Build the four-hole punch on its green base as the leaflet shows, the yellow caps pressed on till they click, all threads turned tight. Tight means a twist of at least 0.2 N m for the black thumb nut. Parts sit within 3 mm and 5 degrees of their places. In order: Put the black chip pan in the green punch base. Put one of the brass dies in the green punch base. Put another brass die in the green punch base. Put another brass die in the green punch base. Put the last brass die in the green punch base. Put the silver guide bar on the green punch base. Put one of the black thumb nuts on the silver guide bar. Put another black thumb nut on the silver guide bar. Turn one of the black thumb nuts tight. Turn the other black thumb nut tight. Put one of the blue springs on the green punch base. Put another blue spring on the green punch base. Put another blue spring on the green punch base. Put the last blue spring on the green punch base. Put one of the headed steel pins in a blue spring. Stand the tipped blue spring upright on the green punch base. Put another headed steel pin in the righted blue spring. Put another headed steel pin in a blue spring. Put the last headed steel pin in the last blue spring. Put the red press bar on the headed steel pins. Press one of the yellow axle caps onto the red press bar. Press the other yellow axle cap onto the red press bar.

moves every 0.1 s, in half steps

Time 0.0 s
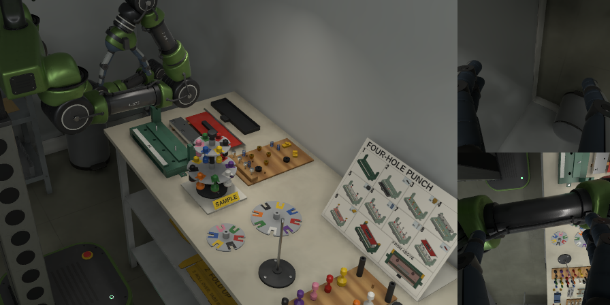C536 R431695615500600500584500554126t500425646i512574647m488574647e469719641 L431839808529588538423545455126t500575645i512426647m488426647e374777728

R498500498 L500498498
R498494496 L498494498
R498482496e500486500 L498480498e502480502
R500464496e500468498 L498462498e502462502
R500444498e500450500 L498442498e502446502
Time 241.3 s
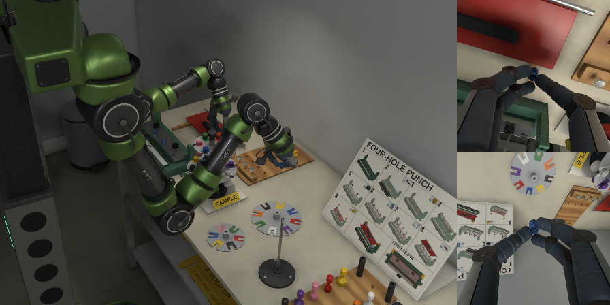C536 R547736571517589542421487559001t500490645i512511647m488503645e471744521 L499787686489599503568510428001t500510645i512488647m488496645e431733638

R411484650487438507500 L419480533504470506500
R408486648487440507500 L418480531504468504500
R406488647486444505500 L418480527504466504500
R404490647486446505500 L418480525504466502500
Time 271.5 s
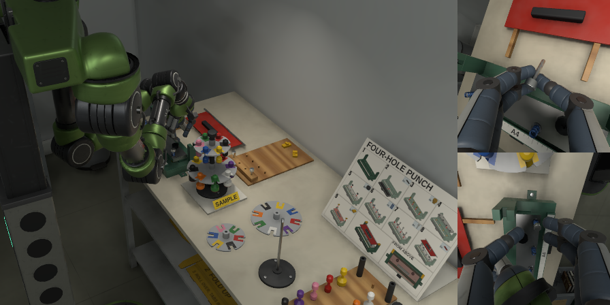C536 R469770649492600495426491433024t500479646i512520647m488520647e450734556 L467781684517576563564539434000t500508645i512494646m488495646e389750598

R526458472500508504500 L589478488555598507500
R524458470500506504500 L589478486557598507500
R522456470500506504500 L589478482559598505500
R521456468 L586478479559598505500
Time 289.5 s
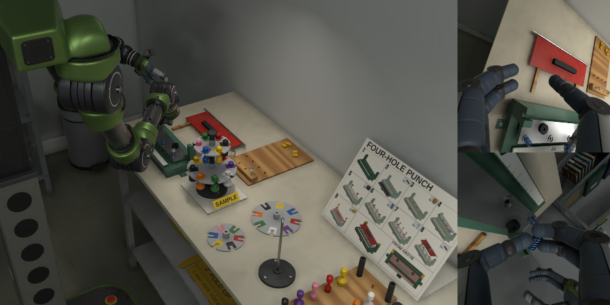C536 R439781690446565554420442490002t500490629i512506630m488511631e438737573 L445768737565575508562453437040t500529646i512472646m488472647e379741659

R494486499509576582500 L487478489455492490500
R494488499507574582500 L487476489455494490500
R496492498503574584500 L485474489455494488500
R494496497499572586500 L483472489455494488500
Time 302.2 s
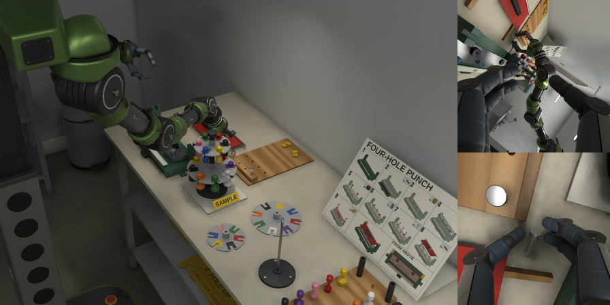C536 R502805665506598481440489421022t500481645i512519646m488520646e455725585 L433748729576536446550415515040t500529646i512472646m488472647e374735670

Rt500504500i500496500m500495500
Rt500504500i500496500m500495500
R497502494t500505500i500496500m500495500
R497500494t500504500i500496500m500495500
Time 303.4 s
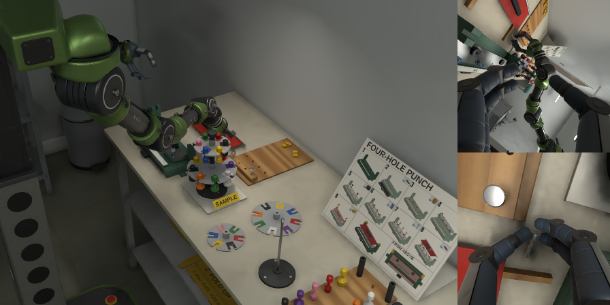C536 R502806665506598481440488421007t500488644i512509645m488514647e455725585 L433748729576536446550415515040t500529646i512472646m488472647e374735670

hold
hold
R500496496
R500492496
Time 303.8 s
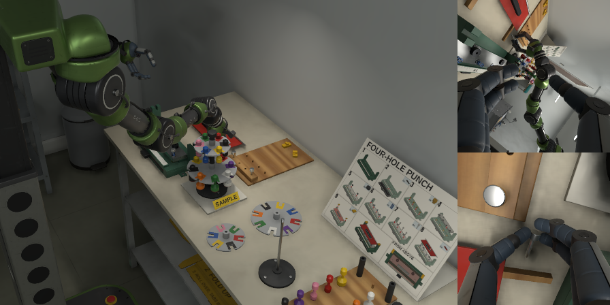C536 R502805665506598481440488421007t500488645i512509645m488514647e455725585 L433748729576536446550415515040t500529646i512472646m488472647e374735670

R500486496
R500480498
R498474498t500502499i500501500m500495498
R498470496t500501500i500502501m500496499
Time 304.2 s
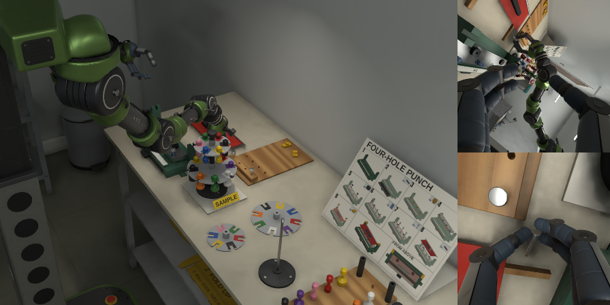C536 R502803665506598481440488421007t500487645i512510645m488514647e454726584 L433748729576536446550415515040t500529646i512472646m488472647e374735670

R498468496
R498468496
R500474498
hold
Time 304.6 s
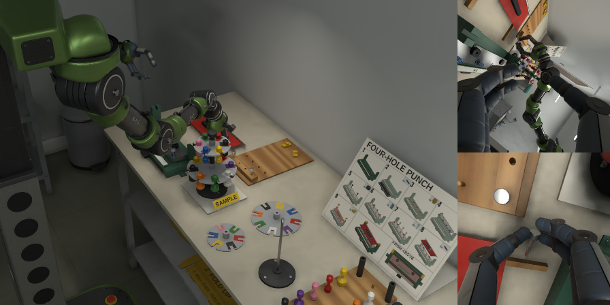C536 R502798665506598481440488421008t500486645i512511646m488513647e454727583 L433748729576536446550415515040t500529646i512472646m488472647e374735670

hold
hold
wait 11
R488478501509516509500 L498496496
R475456508518532521500 L498494496498500500500
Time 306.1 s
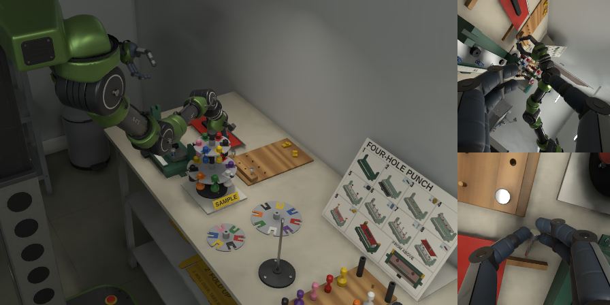C536 R502798665505598481439488421009t500486645i512511646m488513647e454727583 L433748729576536446550415515040t500529646i512472646m488472647e374735670

R453438516527554534500 L498490496
R434432524534566545500 L497490494498500502500
R418436531539576555500 L497490494498502502500
R411440538541578559500 L497492494
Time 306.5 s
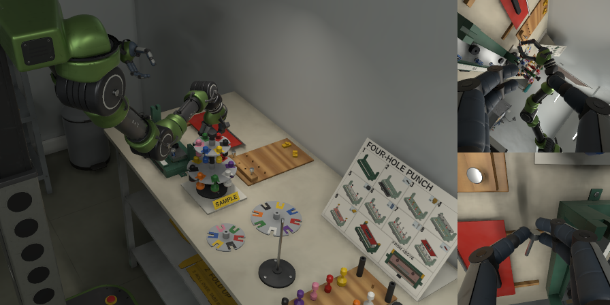C536 R492788669482598500420485442009t500486645i512511646m488513647e453730579 L432747728576535445551415516040t500529646i512472646m488472647e374735670

R409448540540578563500t500504499i500499500m500496499 L498490496496502500500
R407452542538578567500m500495498
R409458542534576569500t500505498i500498499 L498492496496502500500
R411460542532576572500m500494498 L498492496
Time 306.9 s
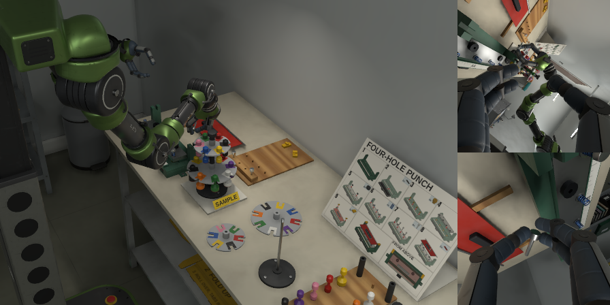C536 R478781677457584533411465473007t500487645i512510646m488513647e451734574 L432746728575535444551416517040t500529646i512472646m488472647e374735670

R415464537530574574500t500505498i500498499m500493498 L498492496496502500500
R419466533527574576500i500499500m500494498 L498492496
R422468529525572580500m500493498 L498494496496502502500
R426472524521570582500 L498494496
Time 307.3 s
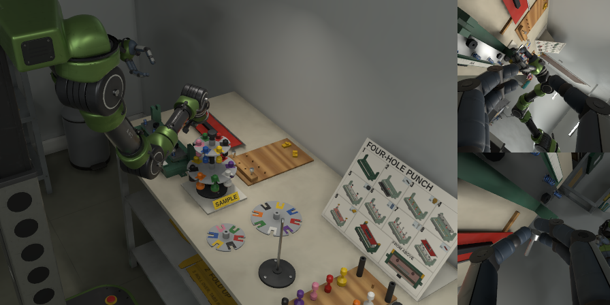C536 R464775683448557563425433499006t500488645i512509645m488513647e447738568 L432746728574534442552416518040t500529646i512472646m488472647e374734671

R431476518517568585500t500503499i500501500m500494498 L498494496496502502500
R437480511516564587500
R440484503512562589500t500502499i500502500m500495498 L498494496496502500500
R444490497510560591500 L498496496496502500500
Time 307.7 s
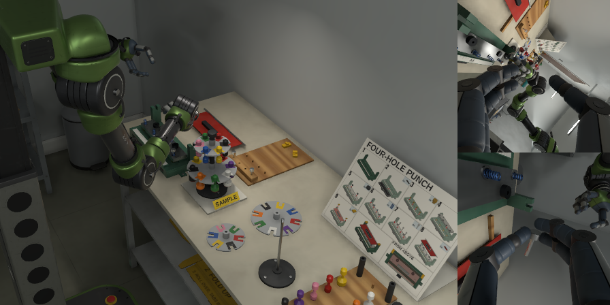C536 R454771687455528585465407512007t500487645i512510645m488513647e442743560 L432745728574533441553417519040t500529646i512472646m488472647e374734671

R445496491506558594500t500502499
R447500487504554594500m500496499 L498496498496502500500
R450504484502550596500
R452510482502548596500 L498496498496502500500
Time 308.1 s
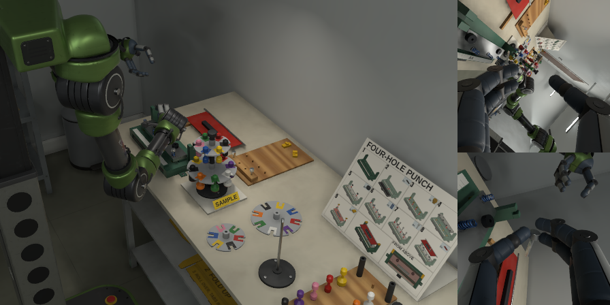C536 R447770686472509596511401513008t500487645i512511645m488513647e437746552 L431745728573532440553418520040t500529646i512472646m488472647e374734672

R456514482502546598500 L498498496
R458518482503544600500 L498500496498502502500
R465522485503544600500 L497500494498502502500
R471524490504544596500 L498502496
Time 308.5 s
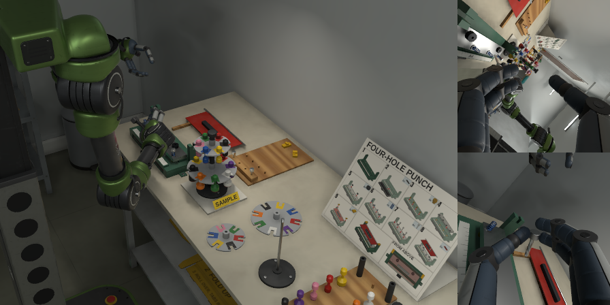C536 R440772684498499600567425500008t500487645i512511645m488513647e434748544 L431745728572532439554418521040t500529646i512472646m488472647e374733673

R482524498505542584500 L498502496498502500500
R490522505506536566500 L498502496498500500500
R496514504506524544500 L498502496498500500500
L500500496
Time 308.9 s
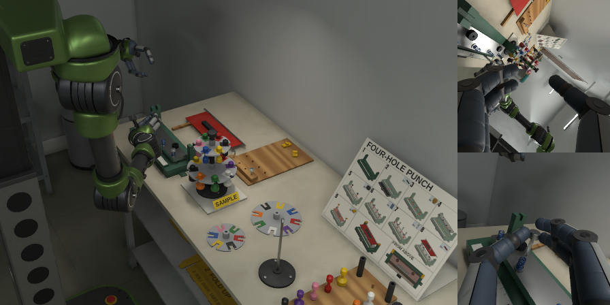C536 R438776684519500598589457483008t500487645i512511645m488513647e432748543 L431746728572531438554419522040t500529646i512472646m488472647e374733673

hold
hold
hold
hold
R500502500504500496500
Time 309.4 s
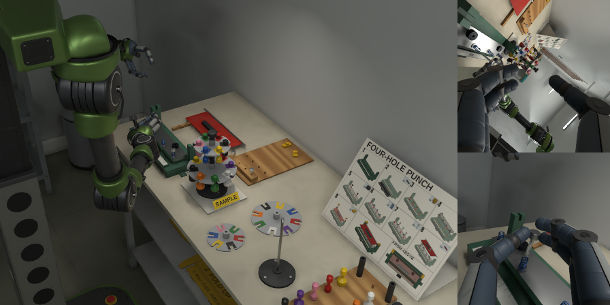C536 R438776685521500598590461480008t500487645i512511645m488513647e432748543 L431746728572531438554419522040t500529646i512472646m488472647e374733673

R500506502507500493500
R500510502
R500510500
R500508498
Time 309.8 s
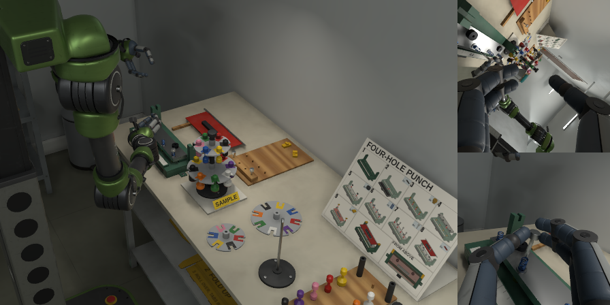C536 R438777685521496598589459479008t500487645i512511645m488513647e432748545 L431746728572531438554419522040t500529646i512472646m488472647e374733673

hold
hold
hold
hold
R500502498
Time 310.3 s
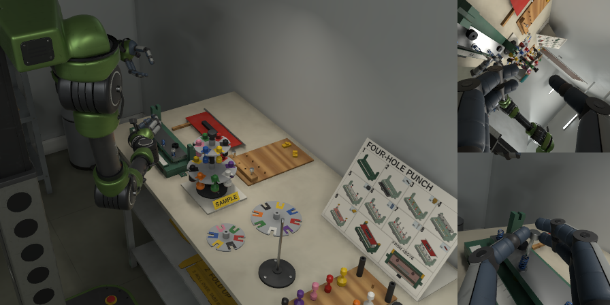C536 R438778685521496598589459479008t500487645i512511645m488513647e432748545 L431746728572531438554419522040t500529646i512472646m488472647e374733673

R500508498
R500512498
R500518496
R500520496
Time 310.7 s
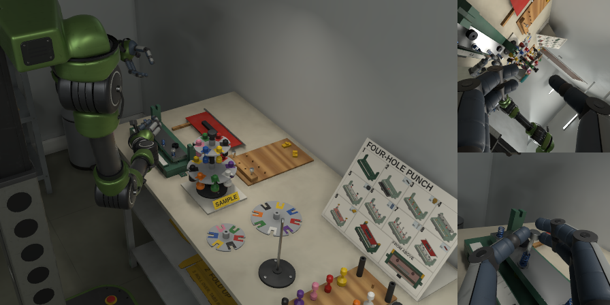C536 R438780685521496598589459479008t500487645i512511645m488513647e432748545 L431746728572531438554419522040t500529646i512472646m488472647e374733673

R500522496
R500518498
R500514498
R500508498
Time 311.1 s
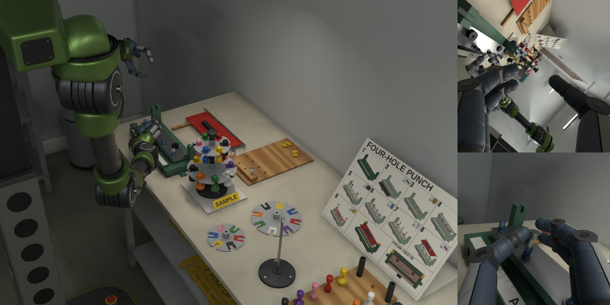C536 R438783685521496598589459479008t500487645i512511645m488513647e432748547 L431746728572531438554419522040t500529646i512472646m488472647e374733673

hold
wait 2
R500500496
R500502496
R498504496
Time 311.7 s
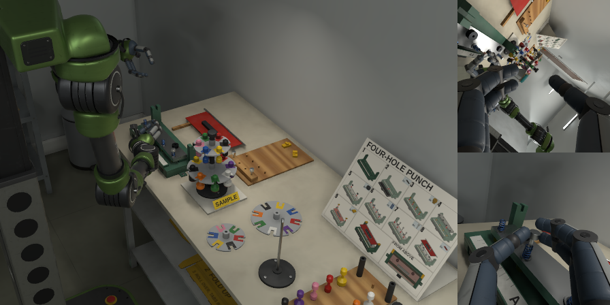C536 R438784685521496598589459479008t500487645i512511645m488513647e432747547 L431746728572531438554419522040t500529646i512472646m488472647e374733673

R498504496
R498504498
R500504498
hold
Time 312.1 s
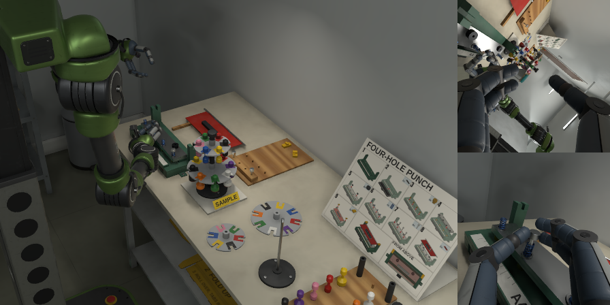C536 R438785685521496598589459479008t500487645i512511645m488513647e432747547 L431746728572531438554419522040t500529646i512472646m488472647e374733673

hold
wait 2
R500502496
R500506496
R500508498
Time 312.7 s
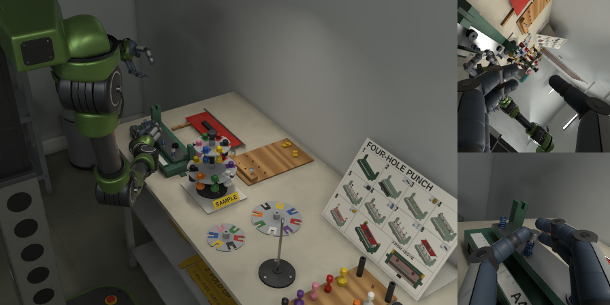C536 R438786685521496598589459479008t500487645i512511645m488513647e432747547 L431746728572531438554419522040t500529646i512472646m488472647e374733673

R500510498
R500508498
R500506498
R500502498
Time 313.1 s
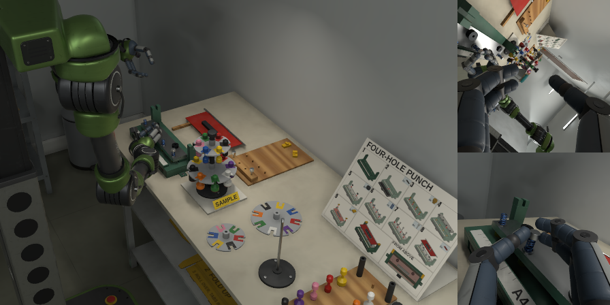C536 R438787685521496598589459479008t500487645i512511645m488513647e432747548 L431746728572531438554419522040t500529646i512472646m488472647e374733673

hold
hold
hold
hold
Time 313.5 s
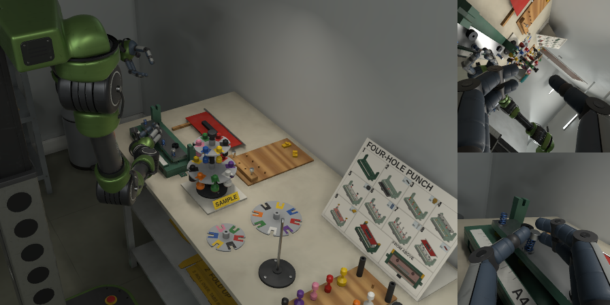C536 R438788685521496598589459479008t500487645i512511645m488513647e432747548 L431746728572531438554419522040t500529646i512472646m488472647e374733673

hold
hold
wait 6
Rt500501500m500497499 Lt500503500i500497500m500497500
Rt500501500m500499500
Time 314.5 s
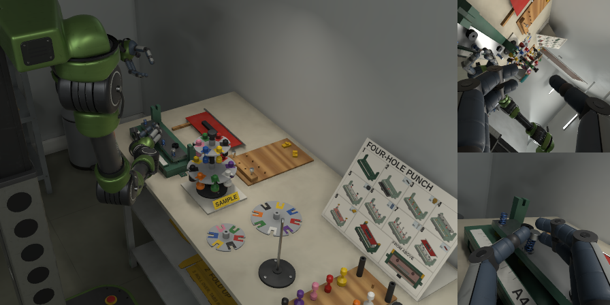C536 R438788685521496598589459479008t500487645i512511645m488513647e432747548 L431746728572531438554419522042t500530646i512471646m488471647e374733673

Rt500499500i500502500m500501500 Lt500503500i500497500
Rt500497500i500503500m500503500
Rt500496500i500505500m500504500
Rt500494500i500506501m500506500
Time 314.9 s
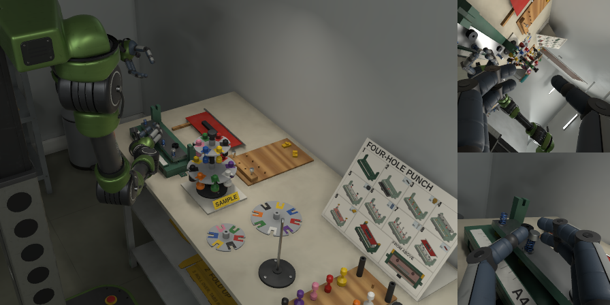C536 R438788685521496598589459479015t500483645i512514645m488516647e432747548 L431746728572531438554419522046t500532646i512469646m488469647e374733673

Ri500506501
Rm500503499
hold
Rt500499500i500502500
hold
R498494496
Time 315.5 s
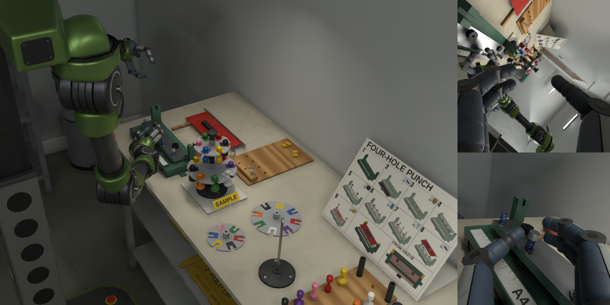C536 R438788685521496598589459479024t500479645i512520646m488520646e432747548 L431746728572531438554419522046t500532646i512469646m488469647e374733673

R498488496
R500480496
R500470498
R500458498
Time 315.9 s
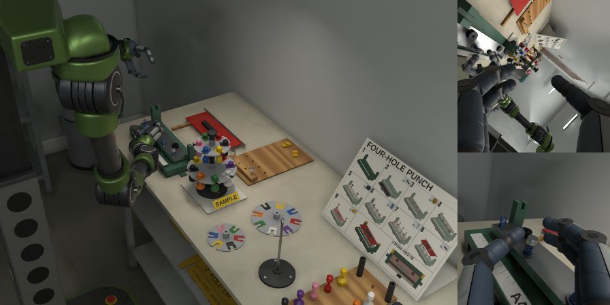C536 R438785685521496598589459479024t500479645i512520646m488520646e432747547 L431746728572531438554419522046t500532646i512469646m488469647e374733673

R512448495500500498500 L507502489500500502500
R539438489493500493500 L526510476499500508500
R575430482485502487500 L551522458499502516500
R607422479473506486500 L577532439502504526500
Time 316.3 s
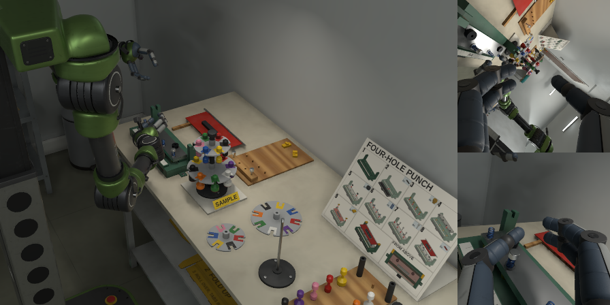C536 R444776684521499598587455481024t500479645i512520646m488520646e432748543 L435748724570534437558422522046t500532646i512469646m488469647e375735670

R630422477463514491500 L596538428505508536500
R646426475456522498500 L608540420510510541500
R654438469450532506500 L612540420516510545500
R655448463447540515500 L612540420522510546500
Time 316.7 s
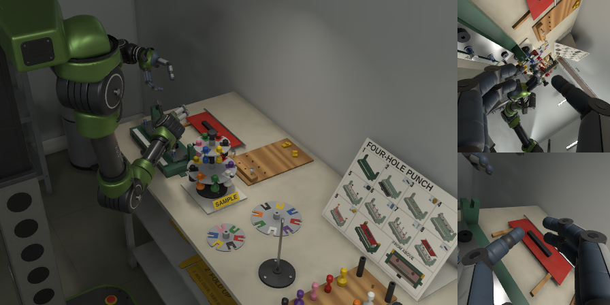C536 R463766681529518594585450484024t500479645i512520646m488520646e435748543 L449754714559549436573433516046t500532646i512469646m488469647e382738663

R655460455446546523500 L614542420526512548500
R652472443444552531500 L613542418532512547500
R647484431441556539500 L613544416536514547500
R639496418438560546500 L611544414540514545500
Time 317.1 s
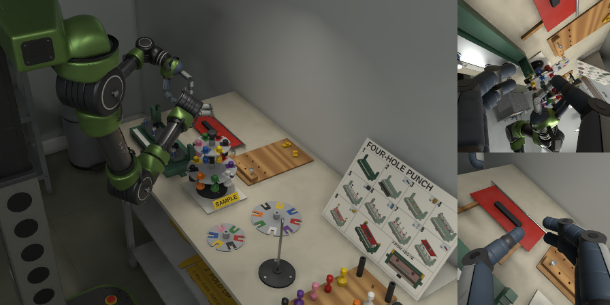C536 R490762672547553571587458474024t500479645i512520646m488520646e441746551 L469763701536574443590456500046t500532646i512469646m488469647e390739658

R630506406436560550500 L609544412544514540500
R621518395437560556500 L609544412547514536500
R613526386437556558500 L607546411549516532500
R606532378439552561500 L604546407549518528500
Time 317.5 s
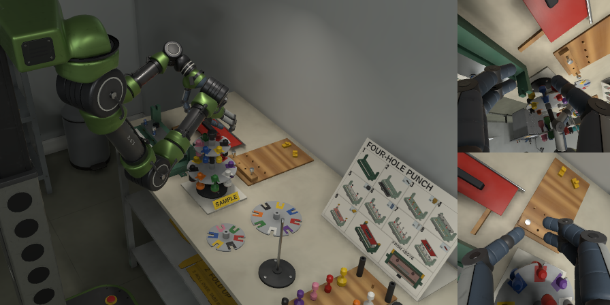C536 R508765657545581538587470461024t500479645i512520646m488520646e452740560 L483770689518589459596474486046t500532646i512469646m488469647e399739652

R604534377445548561500 L604546405548520524500
R604536375453544560500 L602548405548524518500
R606536376465538557500 L602548405545526512500
R610536378478534550500 L600548405541528509500
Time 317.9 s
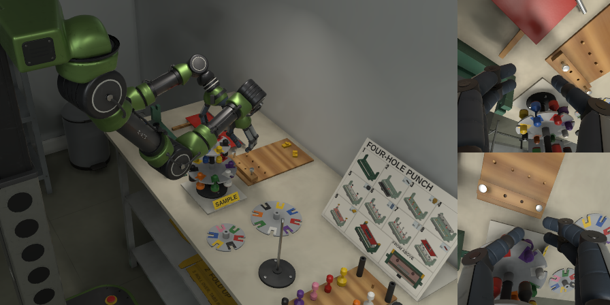C536 R526772635517599503582488444024t500479645i512520646m488520646e467733565 L501779674502599484594493468046t500532646i512469646m488469647e409738645

R609532390489530541500 L595544412535528505500
R596528407499526530500 L582536425528526502500
R575518433504520518500 L561526443520520498500
R545510460 L535516467
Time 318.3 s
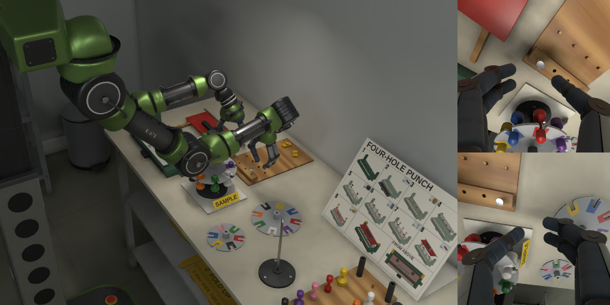C536 R540777621500600500575500434024t500479645i512520646m488520646e480727562 L514784663499600499589500455046t500532646i512469646m488469647e418734639

hold
R504500496500502500500
L498498500
hold
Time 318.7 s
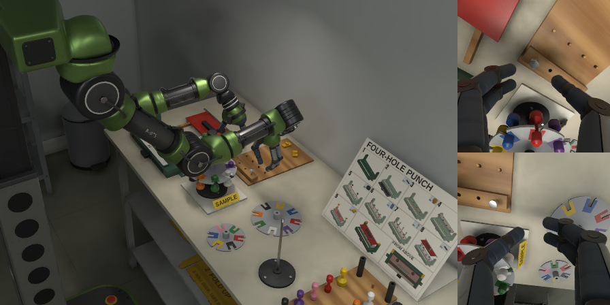C536 R542777620500600501574501433024t500479645i512520646m488520646e482726561 L515785662500600500589500454046t500532646i512469646m488469647e419734638

hold
R498498498
hold
L496498500
L496498502
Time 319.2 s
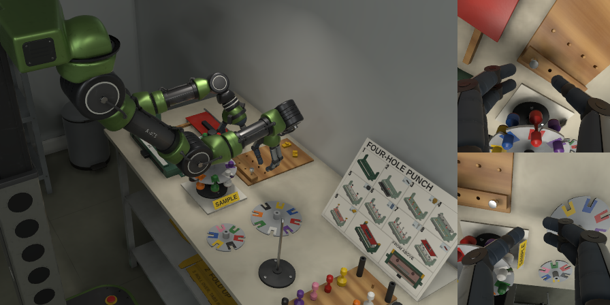C536 R542777620500600501574501433024t500479645i512520646m488520646e482726561 L515785662500600500589500454046t500532646i512469646m488469647e419734638

hold
hold
hold
Rt500496500i500504500m500504500 L500514498t500496500i500503500m500504500
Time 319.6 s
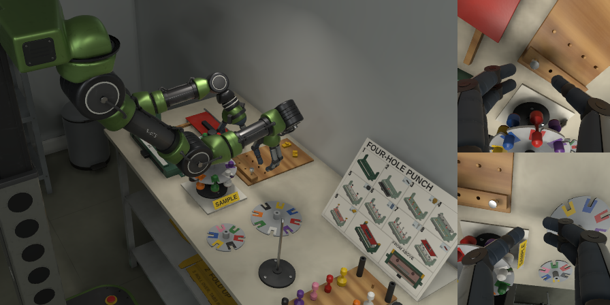C536 R542777620500600500574501433024t500479645i512520646m488520646e482726561 L515785662500600500589500454046t500532646i512469646m488469647e419734639

Rt500489500i500511500m500511500 L500530498t500495500i500505500m500505500
L500546496t500495500m500505500
L500552498t500495500i500505500m500505500
Rt500497500 L500546498t500495500i500505500m500505500
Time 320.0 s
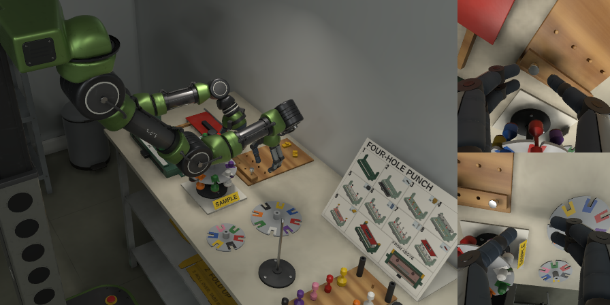C536 R542777620500600501574501433044t500469645i512530646m488530646e482726561 L515791662500600500589500454036t500527646i512474646m488474647e419734639

L500536498t500495500i500505500m500505500
L500522498t500495500i500505500m500505500
L498514498t500495500i500505500m500505500
Lt500495500i500505500m500505500
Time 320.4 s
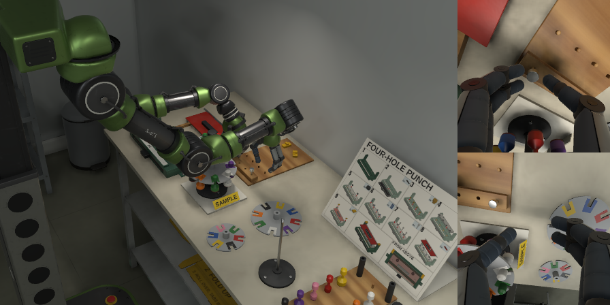C536 R542777620500600501574501433046t500468645i512531646m488531646e482726561 L516796662500600500589500454022t500520646i512480646m488481647e419734639

Lt500495500i500505500m500505500
Lt500495500i500505500m500505500
L498498500t500495500i500505500m500505500
Lt500495500i500505500m500505500
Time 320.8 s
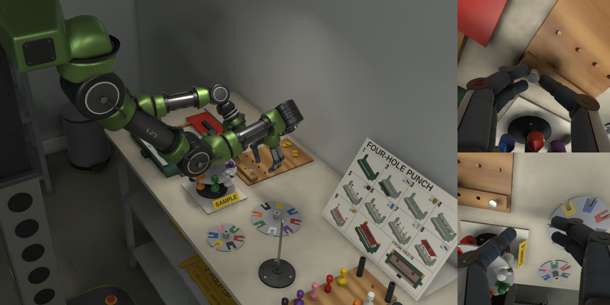C536 R542777620500600500574501433046t500468645i512531646m488531646e482726561 L516796662500600500589500454011t500514646i512485647m488486647e419734639

Lt500496500i500505500m500504500
Lt500498499i500502499m500501499
Lt500495497i500504498m500503498
L498490500t500494497i500505497m500503498
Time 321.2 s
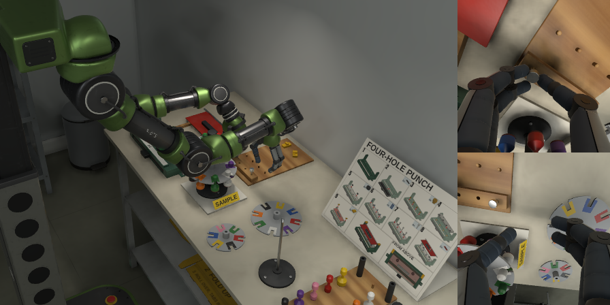C536 R542777620500600500574501433046t500468645i512531646m488531646e482726561 L516796662500600500589500454008t500512645i512486647m488490646e419734639

L498482500t500494498i500507498m500504499
L498468500
L498458498
L498448498i500508497
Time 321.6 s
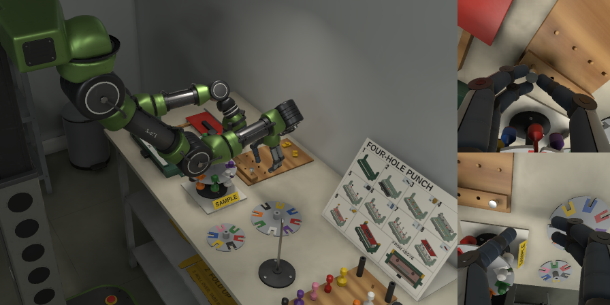C536 R542777620500600500574501433046t500468645i512531646m488531646e482726561 L516793662500600500589500454005t500511645i512485647m488493645e419734639

R494500504 L498442502
R479514534 L504438526
R460528568 L510442551
R440542595 L514472575
